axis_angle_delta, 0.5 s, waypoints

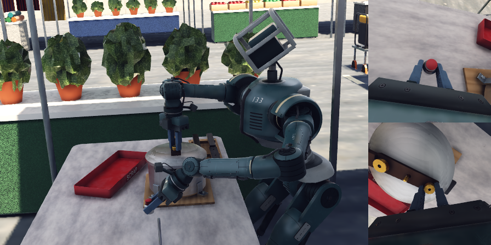R 437 18 200, 0 -1 -100, -42 91 -1, 24. L 597 220 80, 68 -30 -67, -40 -92 0, 31. Base. Camera 888 1583 793, -28 -91 -30, -95 31 -5

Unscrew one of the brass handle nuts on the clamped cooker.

right position: -0.1 0.1 0.0; rotation: 0.01 0.03 1.00 28.2; gripper: 0.0
left position: -0.1 0.0 0.0; rotation: 0.09 -1.00 0.04 0.1; gripper: 0.0
base: 0.0 0.0 0.0
